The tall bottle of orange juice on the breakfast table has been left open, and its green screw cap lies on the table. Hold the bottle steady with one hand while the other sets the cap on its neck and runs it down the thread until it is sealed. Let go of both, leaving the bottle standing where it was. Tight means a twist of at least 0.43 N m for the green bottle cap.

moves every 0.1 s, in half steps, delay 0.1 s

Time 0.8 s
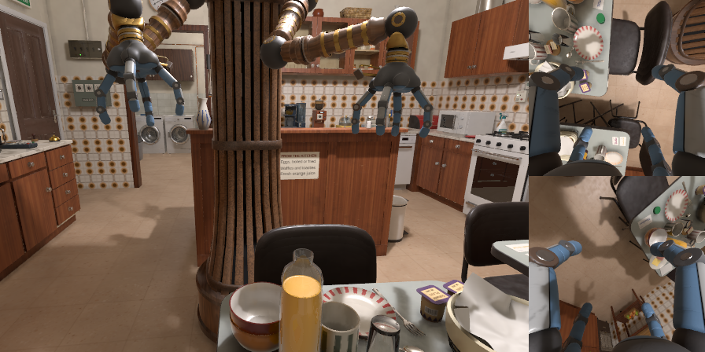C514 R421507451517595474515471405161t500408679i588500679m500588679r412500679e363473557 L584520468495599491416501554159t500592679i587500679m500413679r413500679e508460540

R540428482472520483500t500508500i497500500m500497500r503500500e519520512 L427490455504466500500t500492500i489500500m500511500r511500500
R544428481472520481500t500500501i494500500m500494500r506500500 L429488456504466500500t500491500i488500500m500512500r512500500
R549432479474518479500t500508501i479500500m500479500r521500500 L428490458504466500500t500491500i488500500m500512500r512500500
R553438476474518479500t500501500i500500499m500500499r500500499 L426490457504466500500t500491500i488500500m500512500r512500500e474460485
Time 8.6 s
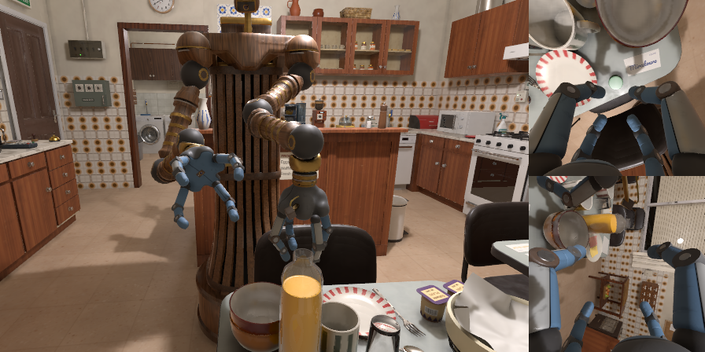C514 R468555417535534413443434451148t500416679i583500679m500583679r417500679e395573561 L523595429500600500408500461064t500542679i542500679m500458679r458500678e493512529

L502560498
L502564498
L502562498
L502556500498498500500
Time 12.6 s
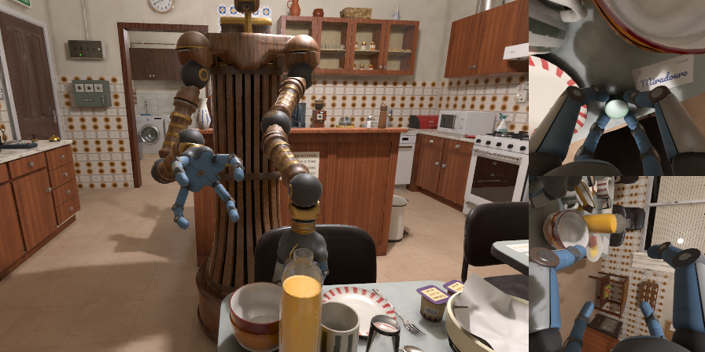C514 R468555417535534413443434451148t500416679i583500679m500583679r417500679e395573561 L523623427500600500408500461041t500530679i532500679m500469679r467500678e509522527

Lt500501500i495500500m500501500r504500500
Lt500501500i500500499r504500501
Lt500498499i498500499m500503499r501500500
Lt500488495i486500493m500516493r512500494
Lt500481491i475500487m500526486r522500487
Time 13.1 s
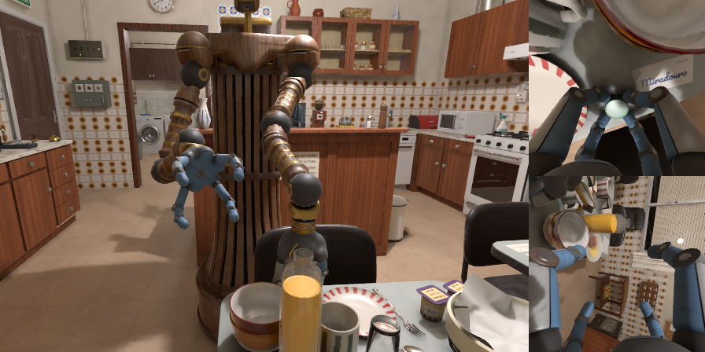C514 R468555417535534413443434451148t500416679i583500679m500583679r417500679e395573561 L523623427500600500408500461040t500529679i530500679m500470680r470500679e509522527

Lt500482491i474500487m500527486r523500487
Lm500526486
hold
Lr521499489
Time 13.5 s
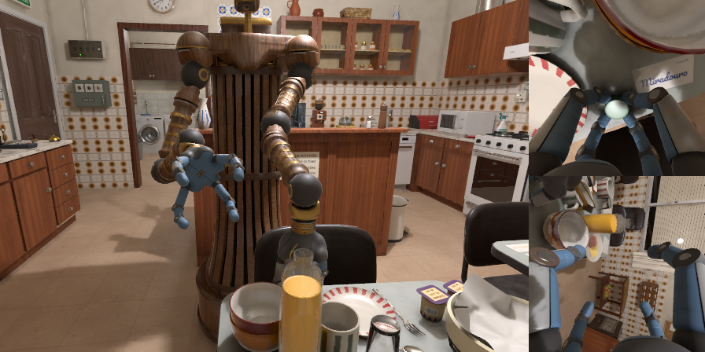C514 R468555417535534413443434451148t500416679i583500679m500583679r417500679e395573561 L523623427500600500408500461036t500527679i528500678m500472679r472500678e509522527

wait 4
L500496504
hold
L502496504
hold
hold
L502480504
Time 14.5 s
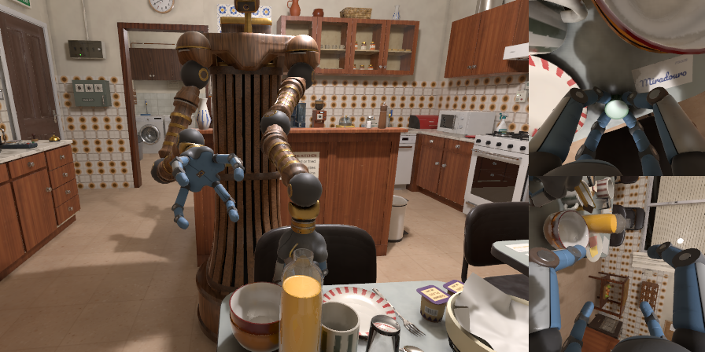C514 R468555417535534413443434451148t500416679i583500679m500583679r417500679e395573561 L523623427500600500408500461036t500527679i528500678m500472679r472500678e508522527

L502462504
L500448504
L502438504
L502424502
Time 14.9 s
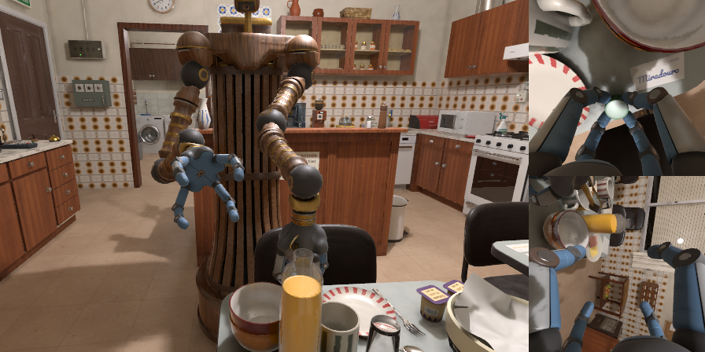C514 R468555417535534413443434451148t500416679i583500679m500583679r417500679e395573561 L523616427500600500408500461036t500527679i528500678m500472679r472500678e504521528

L502414502t500480489i472501484m500529484r524498487
L502406502500492500500t500478488i469501481m500532481r527498485e477458491
L502398502502484500500t500476486i466500479m500535479r530499483
L500394502502476500500
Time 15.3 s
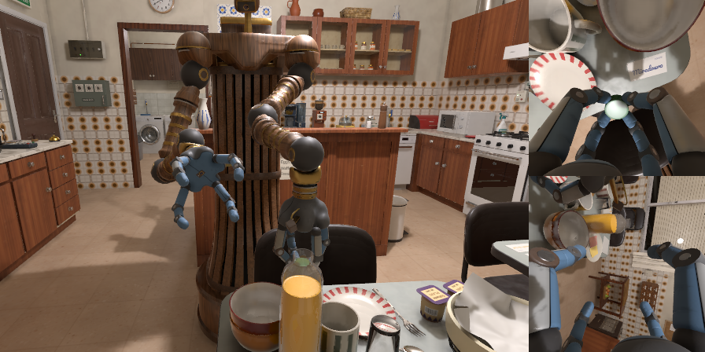C514 R468555417535534413443434451148t500416679i583500679m500583679r417500679e395573561 L523598427500600499409499459035t500527678i528500678m500472679r472500678e496515529

L502394500502468498500
L502394500502464498500i466501479
L502394500500464500500e494444485
L502394500500466500500e496440485
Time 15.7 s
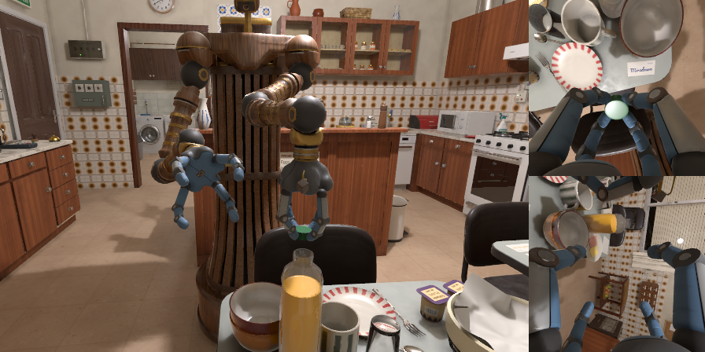C514 R468555417535534413443434451148t500416679i583500679m500583679r417500679e395573561 L523578427500600499418500443035t500526678i528499678m500472679r472500678e491505528

R504498502 L500392500502466500500e504440484
R520510500496500500500 L500394500502466500500e508440483
R541522497494500497500 L502394498500466500500e510440483
R563536495490500497500 L502396498500466500500e512440485
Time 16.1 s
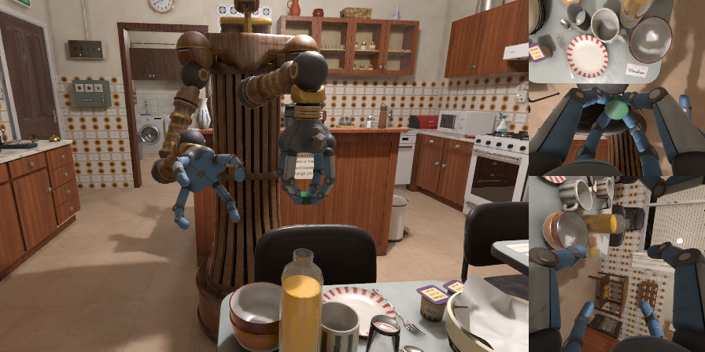C514 R469556417535533412443433452148t500416679i583500679m500583679r417500679e396573561 L522553427500600500439500421035t500526678i528499678m500472679r472500678e488492526

R576544490488500497500 L500396498502466500500e520436482
R582550485487500494500 L500398496502466500500m500535478r529498483
R579548481487500494500 L501402494500468500500
R575550474487500494500 L498414496500472500500
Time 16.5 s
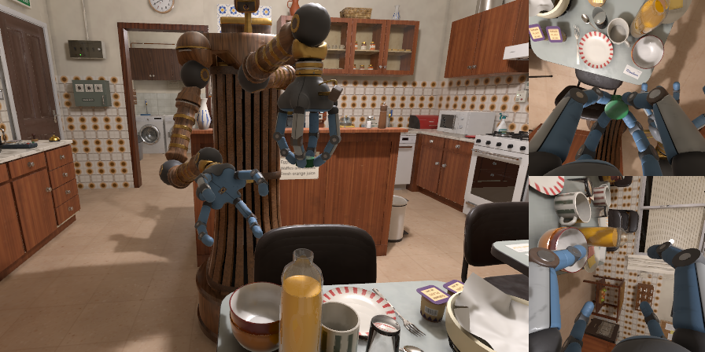C514 R482564414536527411441432456148t500416679i583500679m500583679r417500679e405575562 L522533426500600500458500409035t500526678i528499678m500472679r472500678e490479523

R570548468487500494500 L498422496500476500500
R563546461486500496500 L499434494500478500500
R553540458488500497500 L499446492500482500500
R538530462 L497460490500486502500
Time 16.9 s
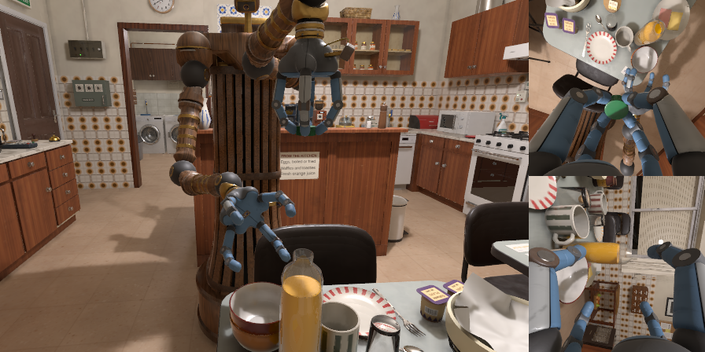C514 R499576406537515408438430464148t500416679i583500679m500583679r417500679e416574558 L522513423501600500480500402035t500526678i528499678m500472679r472500678e494469522

R523518470 L499470488500490502500t500479488i469501481m499532481r526498486
R510506483 L499484494500494500500t500483492i475501487m499526486r519498491
hold
hold
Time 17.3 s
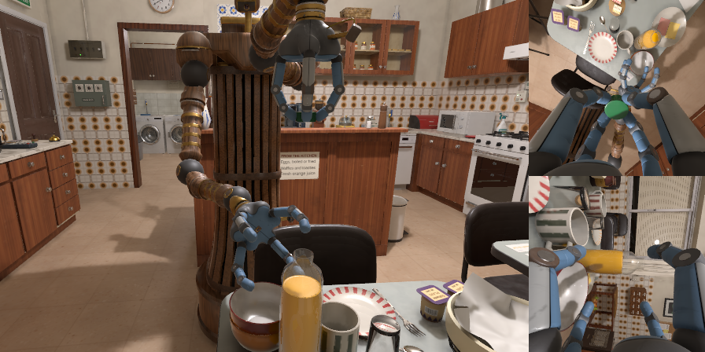C514 R505581399537512408438430466148t500416679i583500679m500583679r417500679e423572553 L521507420500600500488500401035t500526678i528499678m499471679r472500678e499464520

Lt500483491r520497490
hold
hold
hold
R498496500 L502500504
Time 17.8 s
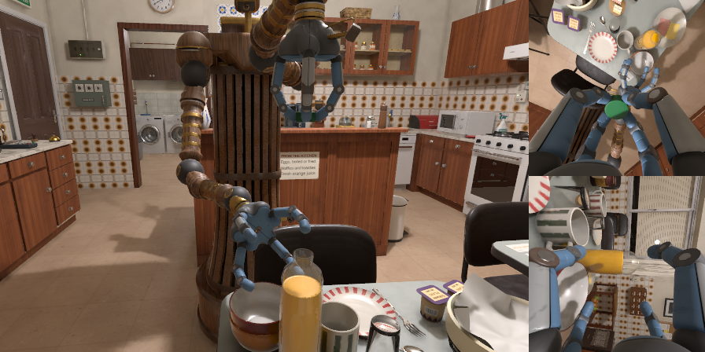C514 R505581399537512408438430465148t500416679i583500679m500583679r417500679e423572553 L521507421500600500489500401035t500527679i527499678m499471679r471500678e499464520

L502500504
hold
hold
R505500489
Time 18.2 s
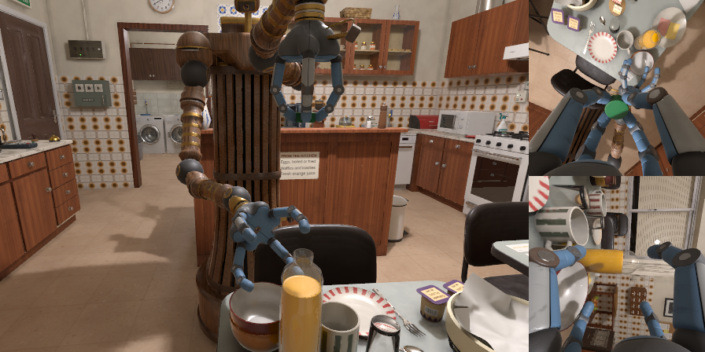C514 R505581399537512408438430466148t500416679i583500679m500583679r417500679e423572553 L521507421500600500489500401035t500527679i527499678m499471679r471500678e499464520

R511502473
R517502456e527468453
R520504446e538462446
R521504442e550458445
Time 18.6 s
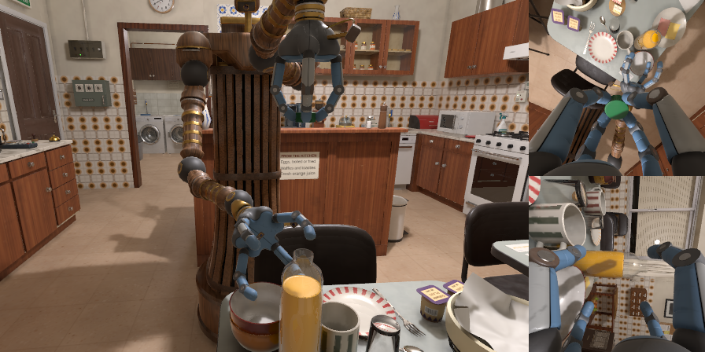C514 R507582391537512408438430466148t500416679i583500679m500583679r417500679e427568547 L521507421500600500489500401035t500527679i527499678m499471679r471500678e499464520

R522506444t500505500i498500500m500498500r502500500e560454448
R520502450t500506500i496500500m500496500r504500500e566452453
R519502456i495500500m500495500r505500500e571452462
R516502466t500498500i499500500m500499500r501500500e570456470
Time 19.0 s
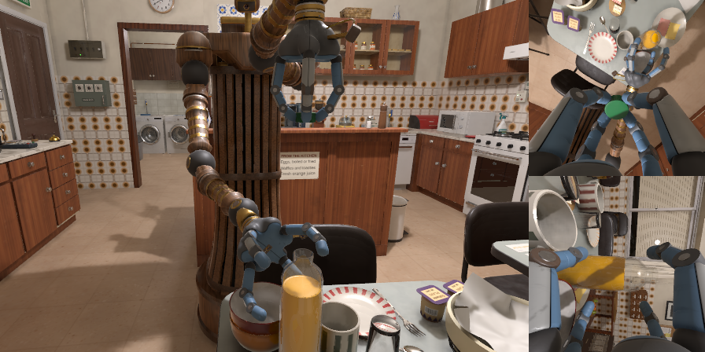C514 R511583378537512408438430466141t500421679i581500679m500581679r419500679e438560538 L521507420500600500489500401035t500527679i527499678m499471679r471500678e498464520

R513502473t500505500i491500500m500491500r509500500
R508500479t500499500i498500500m500498500r502500500
R508498485t500502500i495500500m500495500r505500500
R507498493i502500500m500502500r498500500e548464483
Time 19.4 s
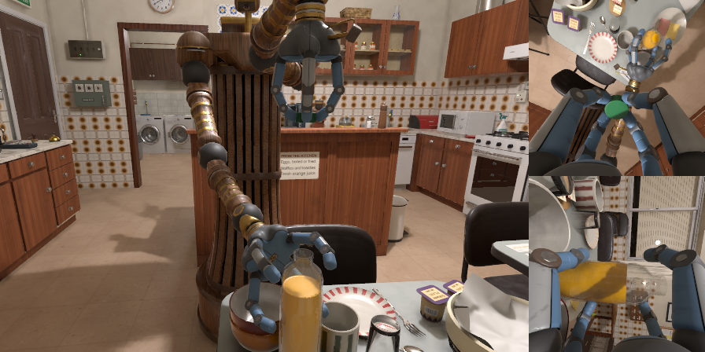C514 R514584372537512408438430466134t500422679i576500679m500576679r424500679e450552532 L521507421500600500489500401035t500527679i527499678m499471679r471500678e498464520

Re533476490
R501496506
hold
Lt499483491m500527486r519496491
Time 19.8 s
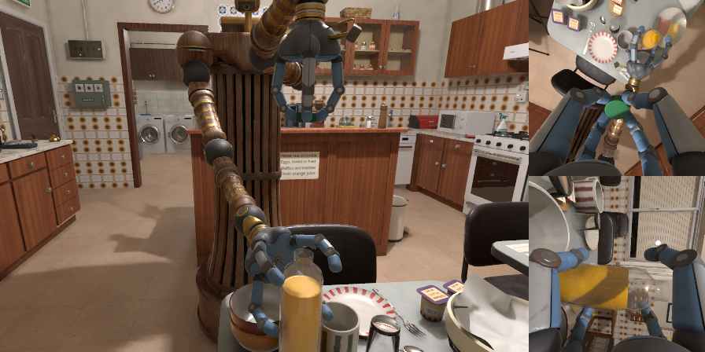C514 R516585371537512408438430465135t500422679i577500679m500577679r423500679e456548531 L521507421500600500489500401035t500527679i527499678m499471679r471500678e498464520

hold
Rt500502500i497500500m500497500r503500500
Rt500504500i495500500m500495500r505500500
Rt500504500
Rt500504500i495500500m500495500r505500500
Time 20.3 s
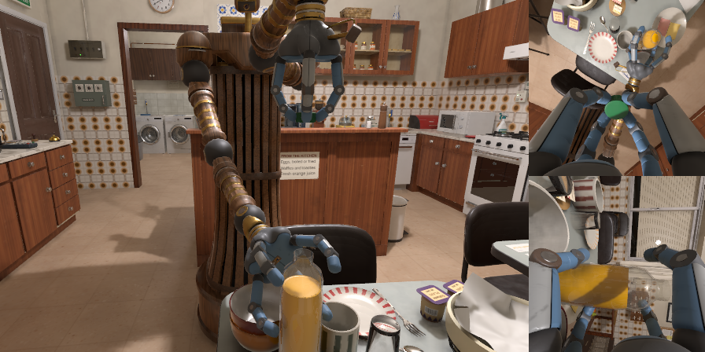C514 R515585371537512408438430466132t500424679i575500679m500575679r425500679e456548531 L521507421500600500489500401036t500526678i527499678m499471679r471499678e498464520

R497494506t500504500i495500500m500495500r505500500
Rt500504500i495500500m500495500r505500500
Rt500505500i495500500m500495500r505500500
Rt500505500i495500500m500495500r505500500
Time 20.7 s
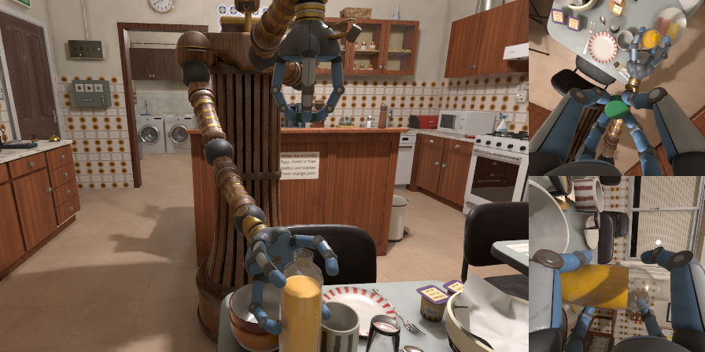C514 R515585371537512408438430466122t500429679i570500679m500570679r430500679e456548531 L521507421500600500489500401036t500526678i527499678m499471679r471499678e498464520

Rt500505500i495500500m500495500r505500500
Rt500505500i495500500m500495500r505500500
Rt500505500i495500500m500495500r505500500
Rt500505500i495500500m500495500r505500500
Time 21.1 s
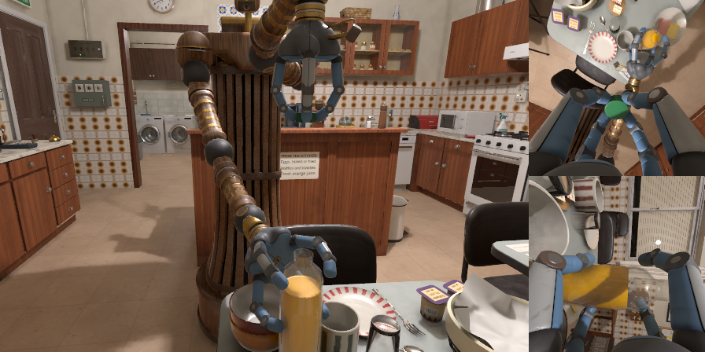C514 R515585371537512408438430466111t500434679i564500679m500565679r436500679e456548531 L521507421500600500489500401036t500526678i527499678m499471679r471499678e498464520

Rt500501500i495500500m500495500r501500500
Ri495500500m500495500
Ri494500500m500499500
Rt500502499i498500499m500498499r502500499
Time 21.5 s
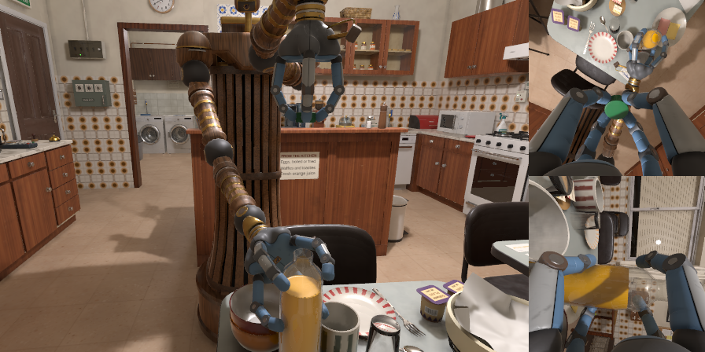C514 R515585370537512408438430466103t500437679i558500679m500559679r437500679e456548531 L521507420500600500489500401036t500526678i527499678m499471679r471499678e498464520

Rt500510498i489500497m500488497r513500497
Rt500516496i479500494m501477494r523500495 Lt499483491i475501486m500528485r519497491
Rt500520495i472500491m501471491r529499492
Rr526498493
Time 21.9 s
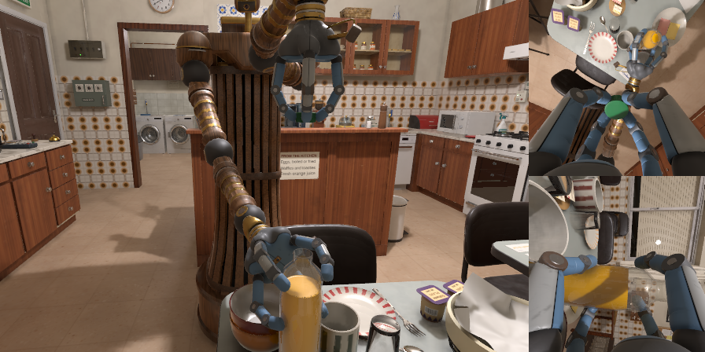C514 R515585370537512408438430466098t500440678i555499678m499557678r440502678e456548531 L521507420500600500489500401036t500526678i527499678m499471679r471499678e498464520

Ri475502493r524496494
Rm501475493
Ri477503493
R495494508i477503493m502476493r523496494
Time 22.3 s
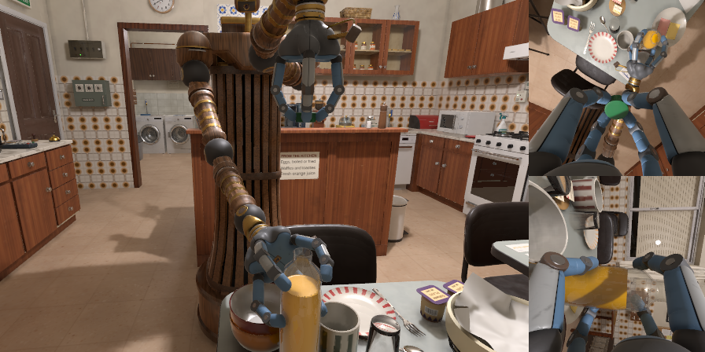C514 R515584370537512408438430466092t500443678i553499678m499554678r444502678e456548531 L521507421500600500489500401036t500526678i527499678m499471679r471499678e498464520

R495484506
R495470506 Lt499483491m500528484
R497458506 Lt499483491
R497450506498500500500i482508494m507481494r523495493 Lt499483491
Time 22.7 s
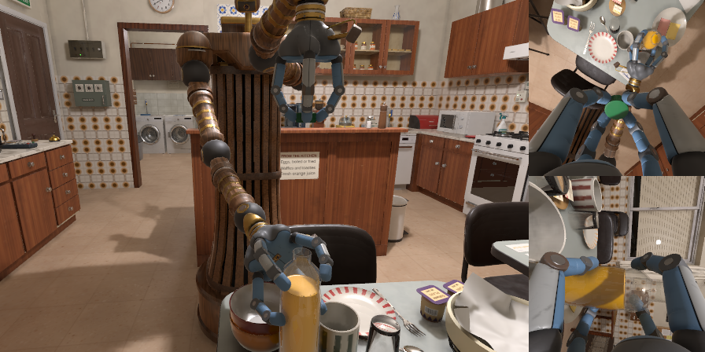C514 R515583370537513408438430465089t500443678i549496677m496551677r444502678e452549531 L521507420500600500489500401036t500526678i527499678m499471679r471499678e498464520

R499444506t500516496i483510495m509482495e470496484 Lt499483491
R499432506e468494484 Lt499483491
R499420506i483511495m510482495r523494493 Lt499483491
R499410506 Lt499483491
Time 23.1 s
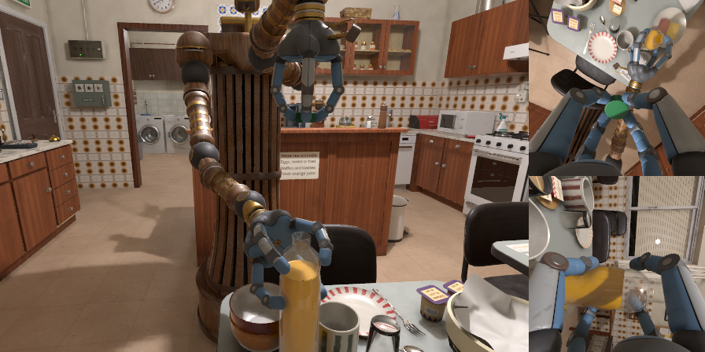C514 R515573371536513408438430466088t500443678i548495677m495550677r444501678e442551529 L521507420500600500489500401036t500527678i527499678m499471679r471499678e498464520

R501410510 Lt499483491
R503422530i483512494m511482494r523492493 Lt499483491
R508442557 Lt499483491
R509466578e472536531 Lt499483491
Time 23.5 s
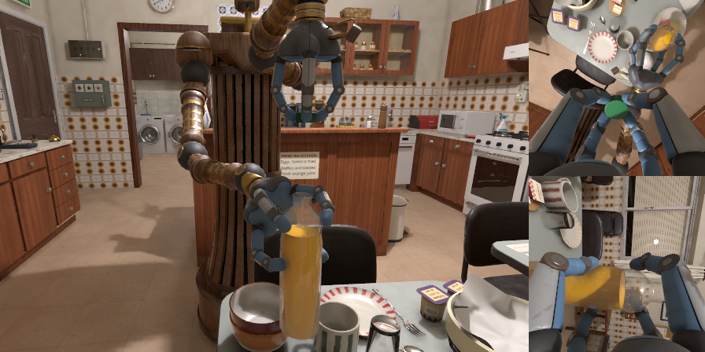C514 R515556374536512408438430466088t500443678i548496677m496550677r444501678e432551527 L521507420500600500489500401036t500527678i527499678m499471679r471499678e498464520

R511480584e479542542 Lt499483491
R510494588i483513495m513482494r523491493e488544549 Lt499483491
R510496588 Lt499483491
R508496585 Lt499483491
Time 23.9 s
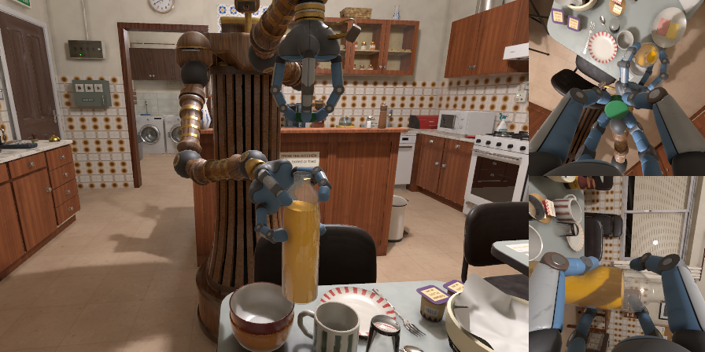C514 R517552391537513408438430465088t500443678i548496677m496550677r444501678e426561537 L521507421500600500489500401036t500527678i527499678m499471679r471499678e498464520

R509496582i483514494m513482494r523490493 Lt499483491
R508498573 Lt499483491
R507498565 Lt498483491
R506496555i483514494m515482494r523489493e498520532 Lt498483491
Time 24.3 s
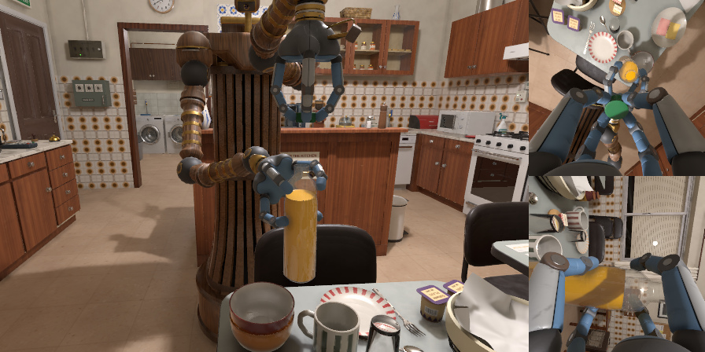C514 R519553409537513408438430465088t500443678i548497677m496550677r444501678e426570549 L521507420500600500489500401036t500527678i527499678m499471679r471499678e498464520

R505496547e497514524 Lt498483491
R502496534 Lt498483491
R503498527 Lt498483491
R504496517i483515494m516482494r523488493 Lt498483491
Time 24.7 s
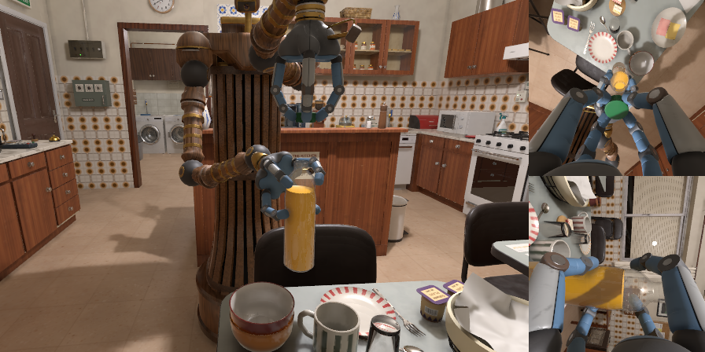C514 R520553419537512408438430466088t500443678i549497677m496550677r444501678e425574557 L521507420500600500489500401036t500527678i527499678m499471679r471499678e499464520

R503496510 Lt498483491
Lt498483491i476500487
Ri482516494m516482494r522487493 Lt498483491
Lt498483491m500529484
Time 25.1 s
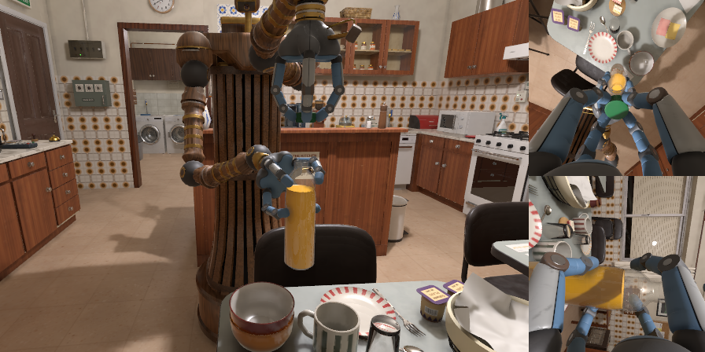C514 R520553421537512408438430466088t500443678i549497677m497550677r444501678e425575558 L521507420500600500489500401036t500526678i527499678m499471679r471499678e499464520

L502498504t498483491
Ri482517494m517482494r522486493 Lt498483491
Lt498483491
R502494504 Lt498483491i476501487
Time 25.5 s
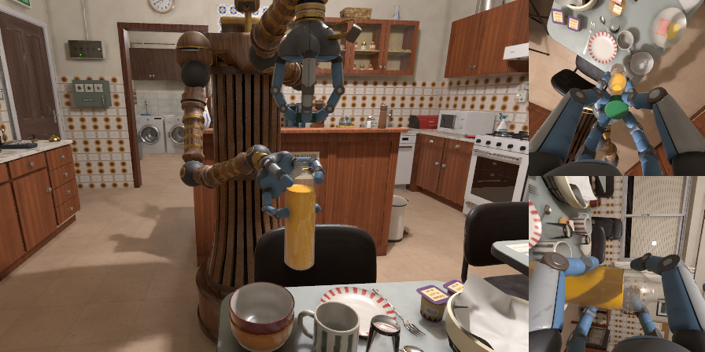C514 R520553421537512408438430466088t500443678i549497677m497550677r444500678e425575558 L521507420500600500489500401035t500526678i528499678m499471679r471499678e499464520

L501496506t498483491
Lt498483491
Lt498483491
Lt498483491
